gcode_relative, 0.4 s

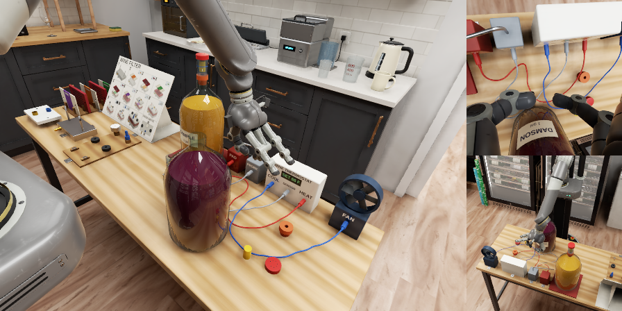R 644 -90 177, 7 -23 -97, -32 -93 20, 24, tips 0 -25 158, 30 125 157, 0 23 160, -30 124 157. Base. Camera 53 -359 610, 72 40 -56, 52 -85 6

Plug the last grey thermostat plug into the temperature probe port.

G91 G1 X-5.1 Y-4.5 Z8.1 A0.6 B0.2 C0.0 S23.8
